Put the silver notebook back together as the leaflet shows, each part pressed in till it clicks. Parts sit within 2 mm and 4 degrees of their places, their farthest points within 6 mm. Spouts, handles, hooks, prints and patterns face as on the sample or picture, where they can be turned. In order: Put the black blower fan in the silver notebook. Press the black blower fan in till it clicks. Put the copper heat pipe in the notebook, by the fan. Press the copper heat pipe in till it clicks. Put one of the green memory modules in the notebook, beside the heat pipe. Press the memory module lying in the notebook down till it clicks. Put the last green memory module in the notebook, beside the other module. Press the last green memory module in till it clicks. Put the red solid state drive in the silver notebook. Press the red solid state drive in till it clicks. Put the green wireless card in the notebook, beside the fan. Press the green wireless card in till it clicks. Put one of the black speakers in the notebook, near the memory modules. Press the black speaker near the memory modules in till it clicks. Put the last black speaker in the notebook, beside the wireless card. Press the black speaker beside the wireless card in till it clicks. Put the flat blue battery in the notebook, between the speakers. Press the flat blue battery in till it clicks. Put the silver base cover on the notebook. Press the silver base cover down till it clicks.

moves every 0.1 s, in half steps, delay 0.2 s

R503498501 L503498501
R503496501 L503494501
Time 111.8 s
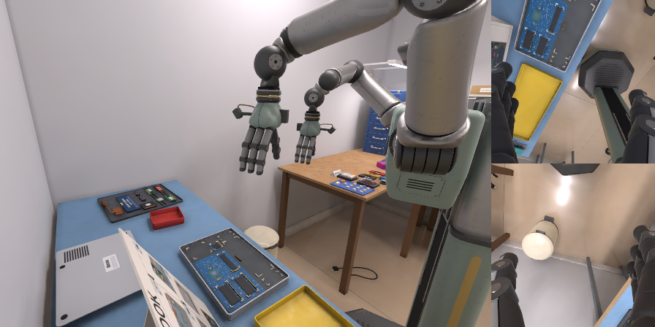C516 R569560482501600500449501414126t500425645i523574647m500574647r477574647e623471531 L515542395500600500552500586126t500576645i523426647m500426647r477426647e566462338

R504488501e498490501 L504486501e497488503
R504476501e498478501 L504476501e496476501
R504466501e498466501 L504466501e496464501
R503456501e497460499 L502456499e498458505
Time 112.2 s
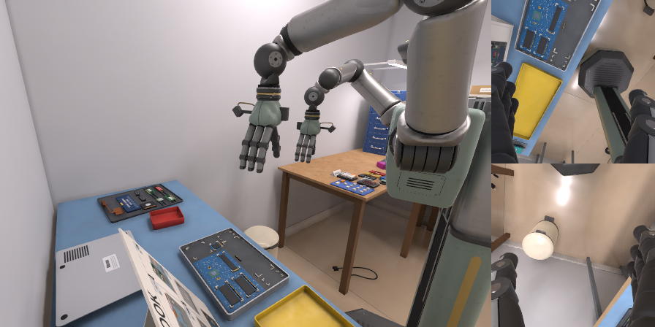C516 R569558482501600500449501414126t500425645i523574647m500574647r477574647e623470531 L515540395501600500552500586126t500576645i523426647m500426647r477426647e566461338

R503448501e501456497 L503446501e500454506
R503450501e501456497 L503448501e502454506
R503456501e499458498 L504454501e499456504
R504458499e498460501 L504458501e497460503
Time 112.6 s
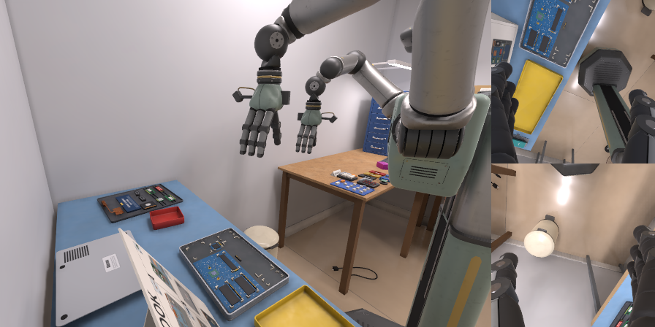C516 R569548482501600500449501414126t500425645i523574647m500574647r477574647e624461531 L515530395500600500552500586126t500576645i523426647m500426647r477426647e566452338

R504458499e498460501 L503458501e497460503
R503458501e498460501 L503456501e497458503
R503458501e498460501 L504456501e497458503
R504456501e498460501 L504456501e499458503
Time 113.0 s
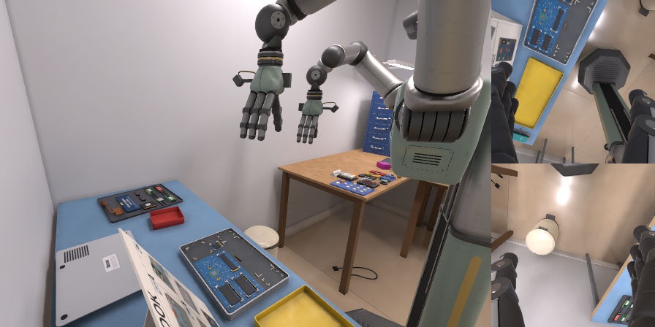C516 R569539482501600500449501414126t500425645i523574647m500574647r477574647e624452531 L515521395500600500552500586126t500576645i523426647m500426647r477426647e566443338

R504458501e498460501 L504460501e497458503
R503458501e500460500 L504458501e497458503
R503458501e499460498 L503456501e497458503
R504460501e498462501 L503458501e497460503
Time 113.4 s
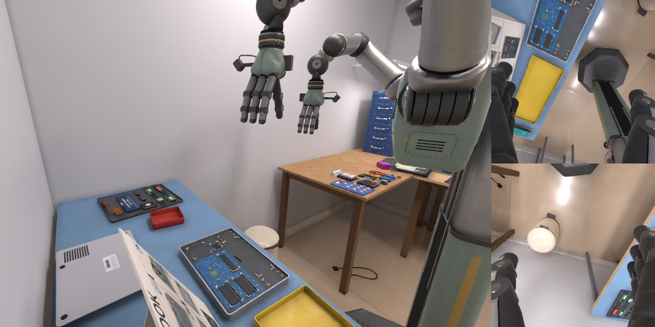C516 R569530482501600500449501414126t500425645i523574647m500574647r477574647e624443531 L515512395501600500552500586126t500576645i523426647m500426647r477426647e566434338

R504460501e498462501 L504460501e497460503
R503458501e497460499 L504458501e497460503
R503458501e497460499 L504458501e497458503
R504462501e496462501 L503460501e495460504
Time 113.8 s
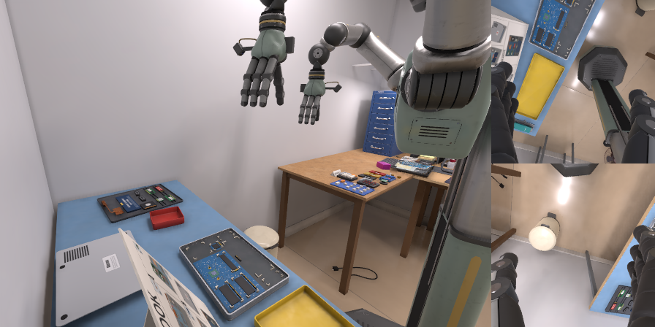C516 R569521482501600500449501414126t500425645i523574647m500574647r477574647e624434531 L515503395501600500552500586126t500576645i523426647m500426647r477426647e566425338

R504468501e494464502 L503466501e492462501
R503478501e494474502 L504478501e492472501
Re496488499
hold
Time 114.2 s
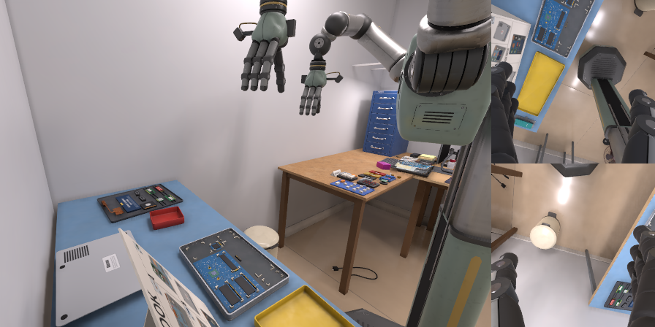C516 R569513482501600500449501414126t500425645i523574647m500574647r477574647e624425531 L515495395501600500552500586126t500576645i523426647m500426647r477426647e566416338

hold
hold
hold
B501500502
B504499507
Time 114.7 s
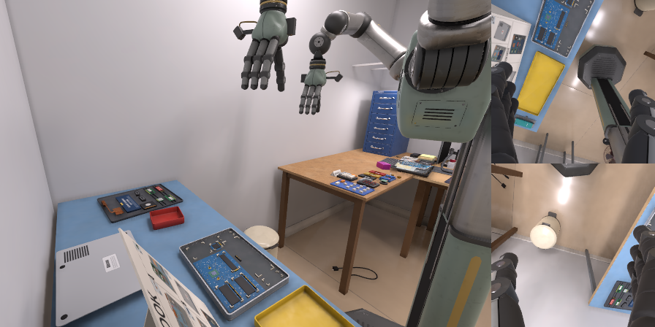C516 R569513482501600500449501414126t500425645i523574647m500574647r477574647e623424531 L515495395501600500552500586126t500576645i523426647m500426647r477426647e566415338

B508497514
B512495523
R501500502 B517493531
B521491539
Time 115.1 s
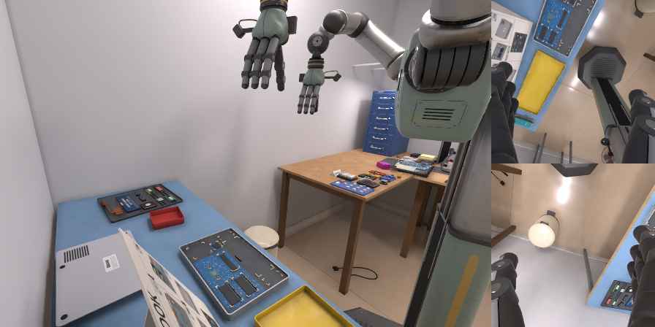C516 R566513481501600501452501412126t500425645i523574647m500574647r477574647e620424532 L515495393500600500549500587126t500576645i523426647m500426647r477426647e566414337

B525490546
B528490552
B532489558
B535488565
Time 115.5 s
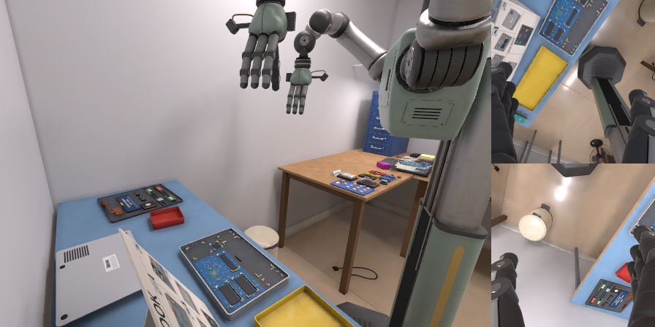C516 R552513479501600500463501407126t500425645i523574647m500574647r477574647e601424535 L513495385501600500538500593126t500576645i523426647m500426647r477426647e570414336

B537487570
B539486573
B542485576
B543485578
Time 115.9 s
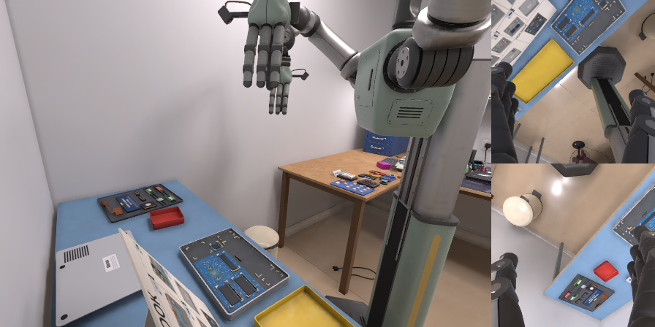C516 R531513470501600501483501401126t500425645i523574647m500574647r477574647e569424535 L512495369501600500518500598126t500576645i523426647m500426647r477426647e578414334

B544485581
L502498499 B544485582
B544485582
B544485582
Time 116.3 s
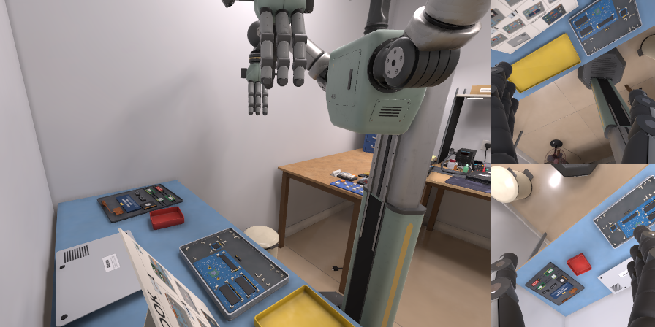C516 R509513455501600501507501400126t500425645i523574647m500574647r477574647e531424527 L514495353501600500494500600126t500576645i523426647m500426647r477426647e587415333

B543486578
B542486576
B539486573
B537487570
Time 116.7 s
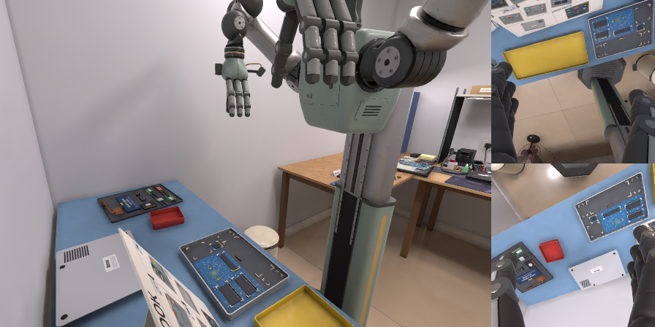C516 R491513433501600501531501405126t500425645i523574647m500574647r477574647e494424509 L521495336500600500470500595126t500576645i523426647m500426647r477426647e597415335

B534488563
B532489558
B528489553
B525490547
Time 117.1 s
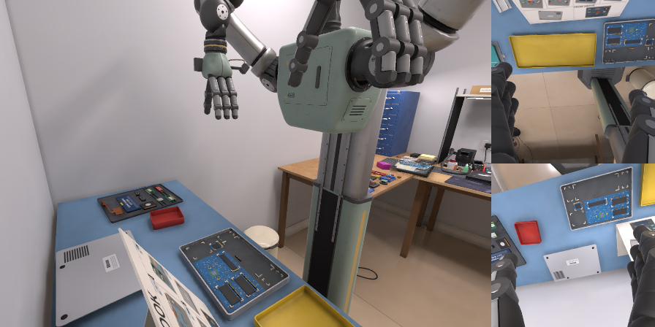C516 R481513413500600501550501413126t500425645i523574647m500574647r477574647e467424487 L530495323500600500451500587126t500576645i523426647m500426647r477426647e605415339

B520492538
R502498506 B517494531
B512495523
B508497515
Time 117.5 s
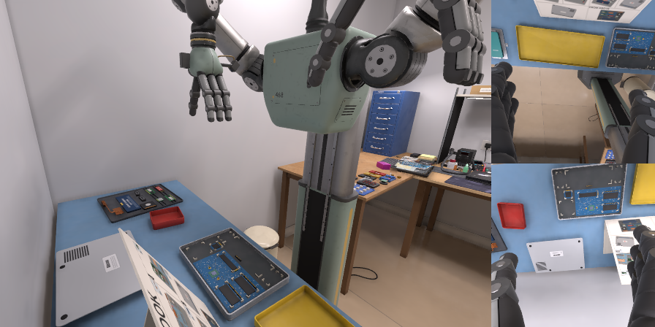C516 R476513399500600501561501421126t500425645i523574647m500574647r477574647e452424469 L537495317500600501439500580126t500576645i523426647m500426647r477426647e609415342

B504499507
hold
hold
hold
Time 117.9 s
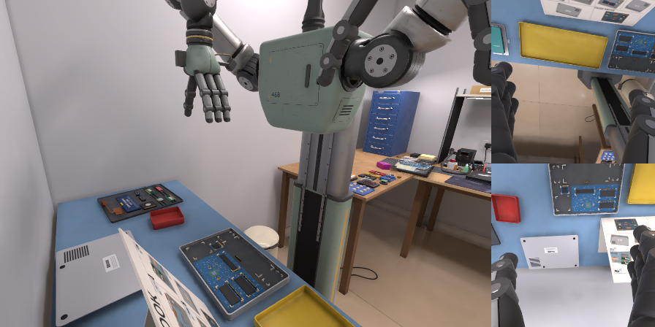C516 R475513394500600501564501423126t500425645i523574647m500574647r477574647e447424462 L539495315500600501436500577126t500576645i523426647m500426647r477426647e611415343

hold
hold
Ri500501499r500501499
Ri500508497r500508497
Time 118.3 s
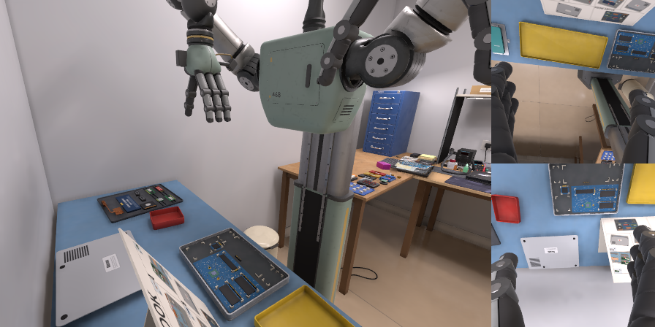C516 R475513394500600501564501423126t500425645i523574647m500574647r477574647e447424462 L540495315500600500436500577126t500576645i523426647m500426647r477426647e610414343

Ri500517492r500517492
Ri500524486r500524486
Ri500519487r500519487
Ri500514489r500514489
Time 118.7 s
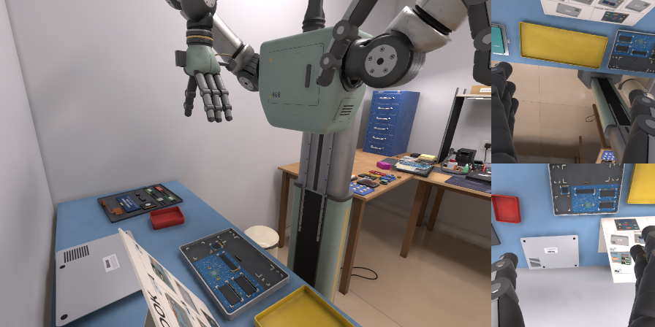C516 R475513394500600501564501423126t500425645i523585642m500574647r477585642e447424462 L539495315500600500437500577126t500576645i523426647m500426647r477426647e610414343

hold
hold
hold
R495504510500494500500t500503500m500498500
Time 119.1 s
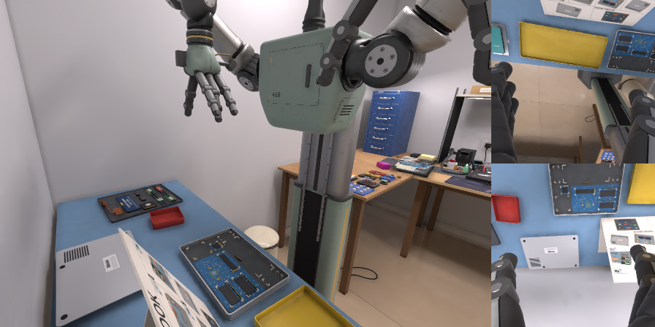C516 R475513394500600501564501423126t500424645i523601630m500574647r477601630e447424462 L539495315500600501436500577126t500576645i523426647m500426647r477426647e610414343

R488514519500484500500t500506500m500494500
R470536536500464500500t500509500m500491500
R450556556500444500500t500511500m500490500
R434572572498426501500t500510500m500489500
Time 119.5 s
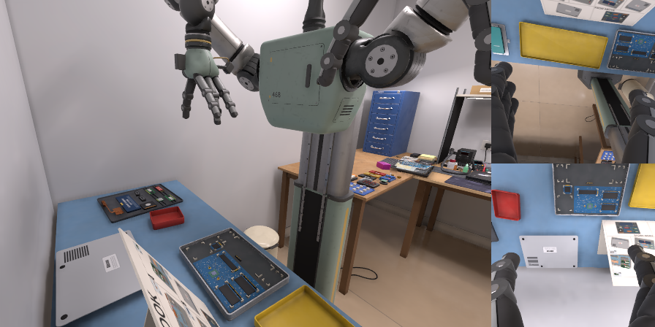C516 R473515397500600501571501430123t500428645i523602629m500569647r477602629e446424463 L540495315500600501436500577126t500576645i523426647m500426647r477426647e610414343

R427582581498416501500t500508500m500489500e459540570
R426586584500414500500t500506499m500489499e465542568
R426586584500412500500t500506499m500489499e467548569
R427584581500412500500t500506499m500489499e470552570
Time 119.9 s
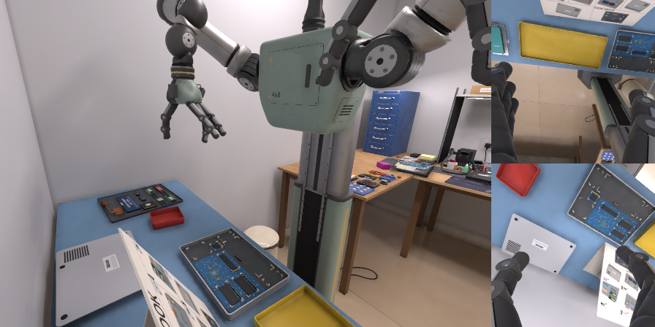C516 R459532412500600501598500479099t500439646i523602629m500556647r477602629e437432476 L539495315500600501437500577126t500576645i523426647m500426647r477426647e610414343

R427586581501412502500t500507500m500489496e475554568
R427584581499412503500t500508500m500489491e483552565
R428580579499416503500t500509500m500494493e485560567
R431578575501418502500t500509497m500496493e484576569
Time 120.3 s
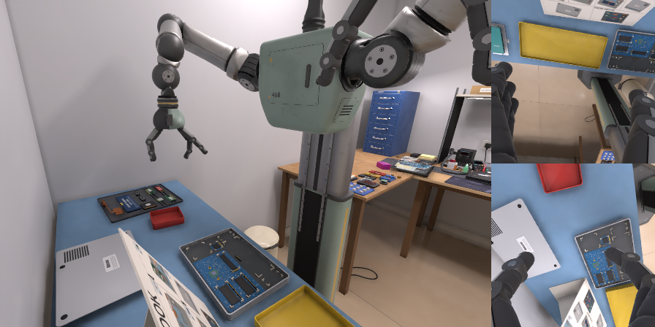C516 R443551430501600501590499544079t500446645i523602629m500542644r477602629e431443492 L539495315500600501436500577126t500576645i523426647m500426647r477426647e610415343

R432580577501418502500t500509494m500498496e491586569
R433578575501418502500t500509491e499580568
R434576572501420502500t500508494m500498500e505574562
R432576573499420503500t500510500i500497503m500487496r500497503e510562552
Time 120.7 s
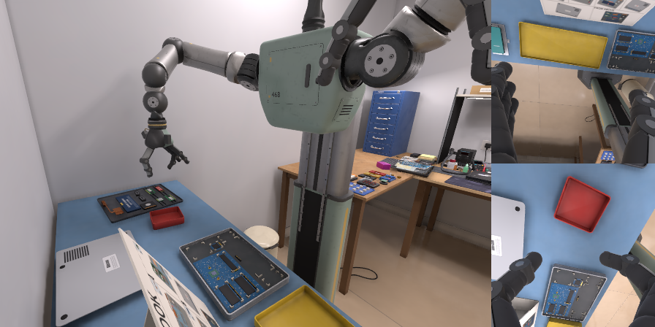C516 R427569446501600501547499588062t500456642i523602629m500536636r477602629e428459508 L539495315500600500436500577126t500576645i523426647m500426647r477426647e610414343

R431580575499416503500t500501499i500501500m500500499r500501500
R431584575501416502500t500502498m500498499e506540523
R431596575501416502500t500506497i500497502m500493498r500498502e503556516 Le497500499
R436600570499422503500t500499496i500500499m500504501r500501499e503564509 Le495500498
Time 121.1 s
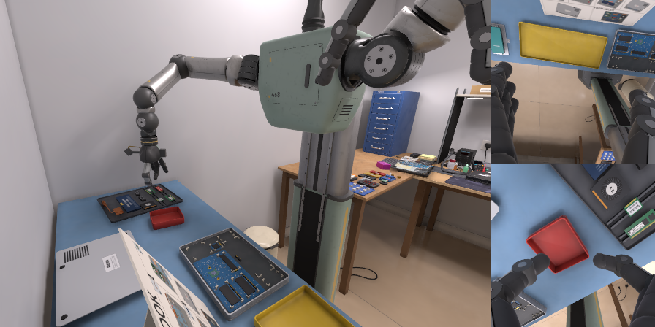C516 R412587462501600500487500599048t500464638i523602629m500530634r477602629e430473520 L539495315500600500436500577126t500576645i523426647m500426647r477426647e610414343

R447594559499436503500i500503498e498556494
R463574541501452502500i500504496r500502498e494542483
R481542517499474503500t500497500e495522485
R495518504499490503500i500502498
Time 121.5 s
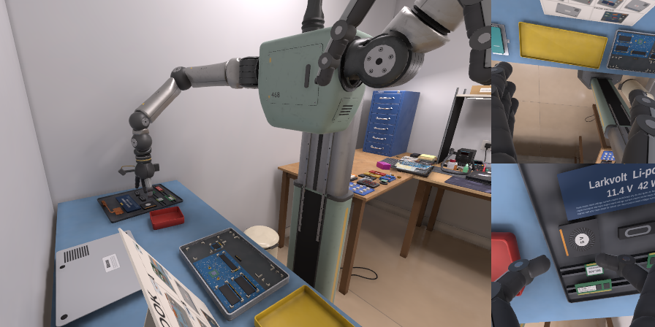C516 R399609477501600501439500579050t500465633i523600632m500533635r477601630e431485522 L539495315500600500437500577126t500576645i523426647m500426647r477426647e610415343

Rr500502498
hold
R503498501500500500500r500503497
hold
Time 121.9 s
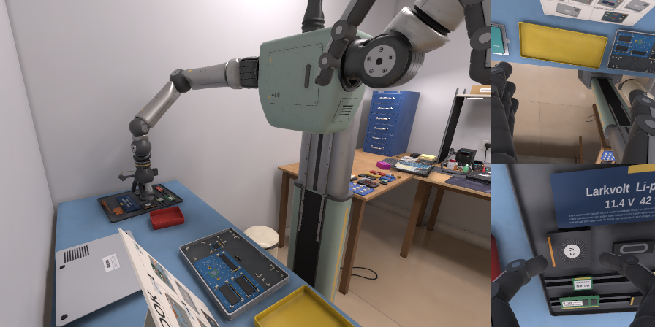C516 R397613478500600500433500574054t500463634i523603629m500535635r477601631e430488520 L539495315500600500437500577126t500576645i523426647m500426647r477426647e610415343

R503500501
R504504501
R506510500500498500500
R507518502
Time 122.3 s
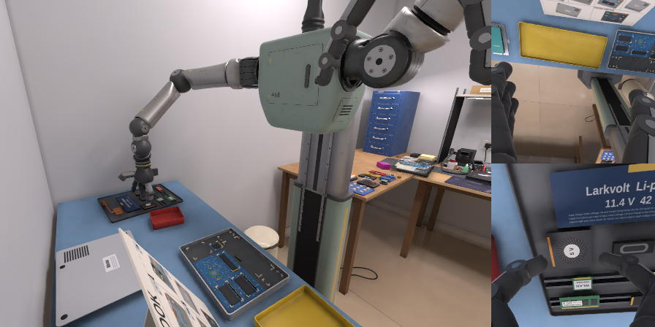C516 R397613479500600500433500574054t500463634i523603629m500535635r477601631e430488520 L539495315500600500437500577126t500576645i523426647m500426647r477426647e610415343

R507522502
R506522500
R504518499
R502516499
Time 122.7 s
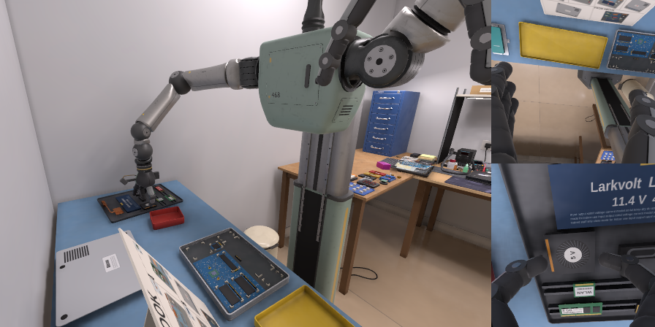C516 R399618479500600500432500573054t500463634i523603629m500535635r477601631e430489519 L539495315500600500436500577126t500576645i523426647m500426647r477426647e610415343

R503512501
R501510502
R501510502
R501510502m500500501
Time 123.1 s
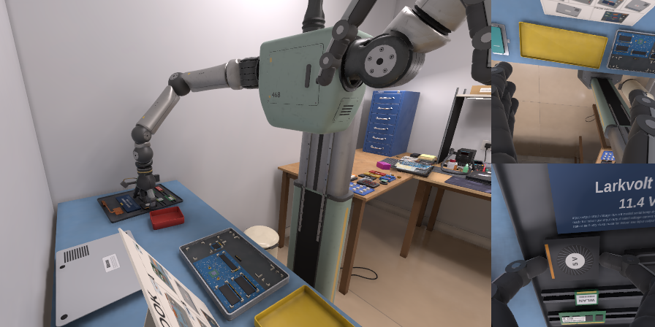C516 R399620478500600500432500573054t500464633i523603629m500535635r477601631e429491517 L540495315500600500436500577126t500576645i523426647m500426647r477426647e610415343

Rt500499502
hold
Rt500499503m500500502
Rt500502498m500496497r500502498
Rt500505496m500494496
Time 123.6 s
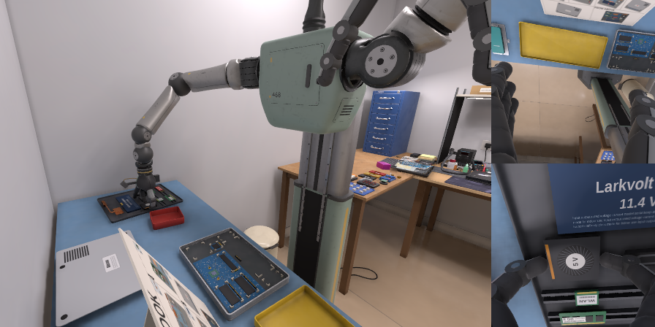C516 R399620478500600500432500573055t500463632i523603629m500536634r477601631e429491517 L540495315500600500437500577126t500576645i523426647m500426647r477426647e610415343

hold
Rt500504501i500499501m500494500r500502498
Rt500508500i500495504m500486498r500499501
Rt500514498i500494505m500478494r500496503
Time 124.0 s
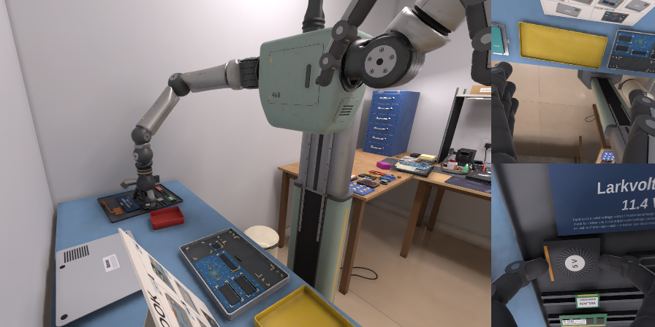C516 R399621478501600500432501573050t500465629i523603629m500533631r477600632e429492517 L539495315500600500436500577126t500576645i523426647m500426647r477426647e610415343

Rt500515497i500494505m500478493r500494505
R501500504t500513496i500494505m500481493r500493505
R501490504t500510497i500494505m500486495
R503474501t500507498i500493505m500491497r500496503
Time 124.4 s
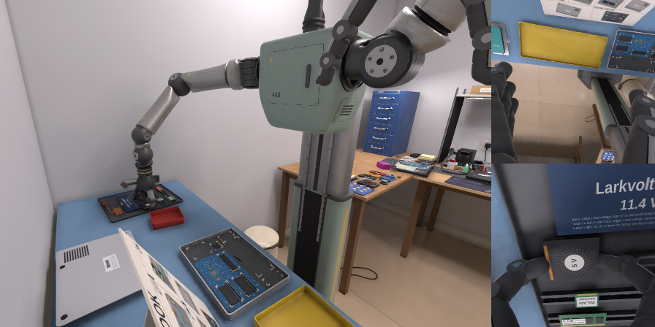C516 R399621478500600500432500573048t500466631i523597634m500531632r477597634e429492517 L539495315500600500436500577126t500576645i523426647m500426647r477426647e610415343

R507458495500502500500t500505499m500493498r500497502
R517444488500508500500t500506498i500498501m500492497
R534444469500520500500t500507498i500498501m500491497r500499500
R558458441500538500500i500498501m500490496r500499500
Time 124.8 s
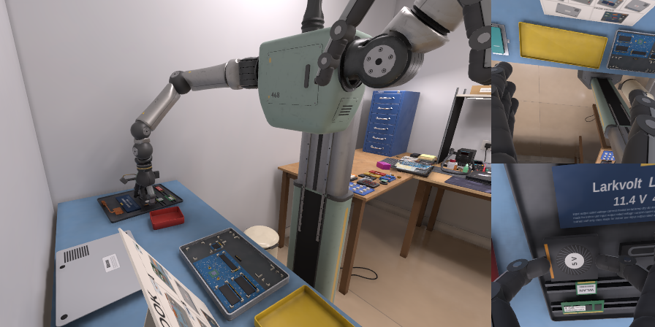C516 R399614478500600500433500574047t500466631i523590639m500531632r477592638e430489520 L539495315501600500437500577126t500576645i523426647m500426647r477426647e610415343

R577474418500552500500t500508497m500489496r500498501
R590488402499560498500t500509497i500498501m500488496r500497502e479508448
R595496398499564498500i500498501m500487495r500496502e475512430
R597498398500564500500t500510497i500497502m500486495r500496502e476518420
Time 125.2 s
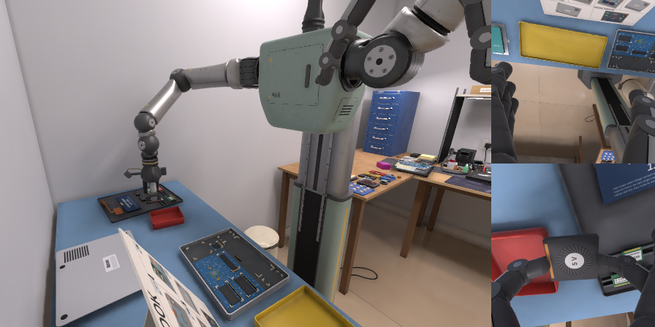C516 R413607464500600500459500591047t500466631i523588640m500531632r477590639e430487520 L539495315500600500436500577126t500576645i523426647m500426647r477426647e610415343

R599498397498566501500e479524412
R598498399497566499500t500511496i500497502m500484494r500498501
R598500399499566498500i500497502m500483494r500498502
R599500397499566498500t500512495i500497502m500482493r500497502
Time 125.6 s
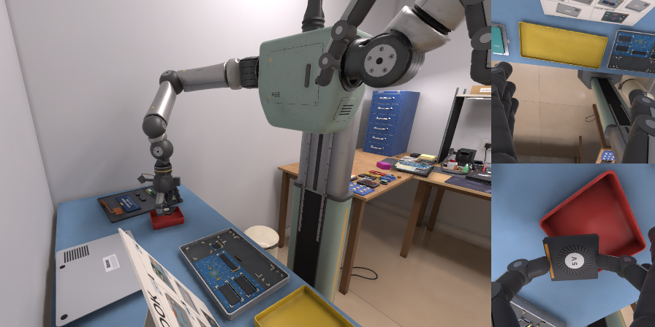C516 R433606441500600500507500600047t500466631i523586641m500531632r477585641e425491504 L539495315501600500437500577126t500576645i523426647m500426647r477426647e610414343

R595504398500566500500e507536377
R596514400500566500500t500513495i500498501m500481492r500497501
R590524407500560500500t500514495m500480492r500497501
R571532426497548499500t500514494r500497501
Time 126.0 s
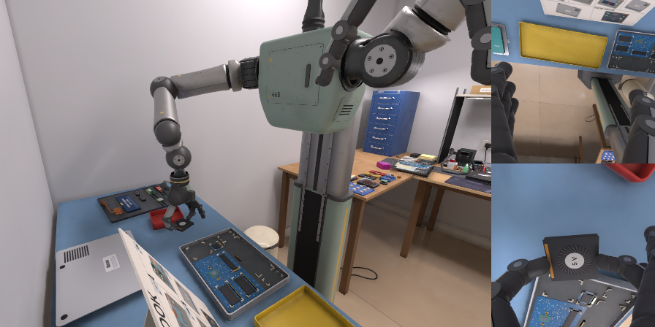C516 R454607418500600500553500585047t500466631i523583643m500531632r477583643e424498479 L539495315500600500437500577126t500576645i523426647m500426647r477426647e610415343

R551532448497536499500i500498501r500497501
R525520476500520500500
R509510495500508500500
hold
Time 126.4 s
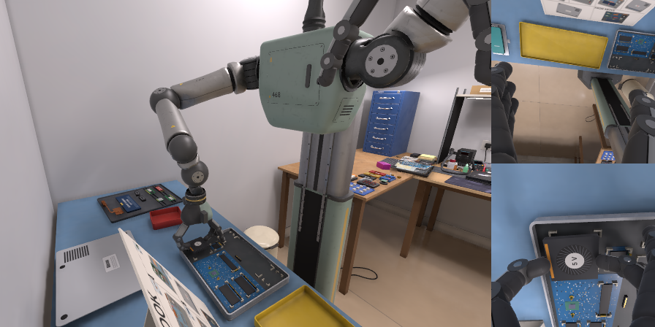C516 R469614403500600500578500563047t500467631i523581644m500531632r477579644e431509459 L540495315500600500437500577126t500576645i523426647m500426647r477426647e610415343

hold
R499498503
hold
hold
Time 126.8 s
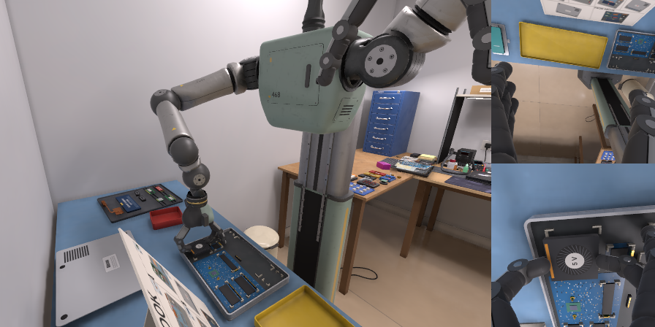C516 R469615403500600500579500561047t500467631i523580644m500531632r477578644e432510458 L539495315500600500437500577126t500576645i523426647m500426647r477426647e610415343

hold
R501498504
hold
R499498504
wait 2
R501500502501500497500
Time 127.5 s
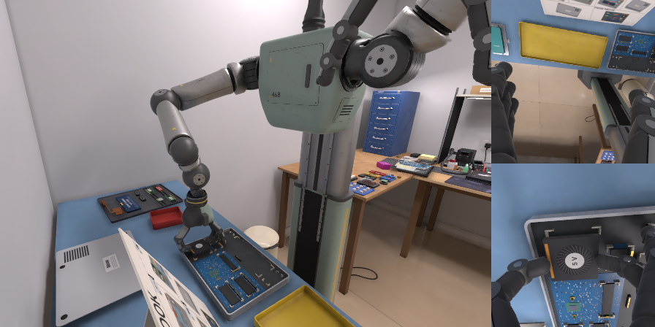C516 R469615403500600500579500561047t500467631i523580644m500531632r477578644e432510458 L539495315500600500436500577126t500576645i523426647m500426647r477426647e610415343

R501502504504500494500
R503506503506500494500
R501508504506500494500
R501506504
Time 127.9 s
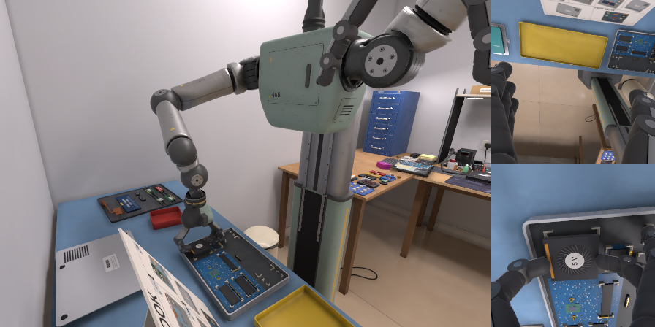C516 R469615404503600502579496561047t500467631i523580644m500531632r477578644e432510458 L539495315500600500436500577126t500576645i523426647m500426647r477426647e610415343

R501504502
hold
hold
R501502502t500511496m500484495r500499501
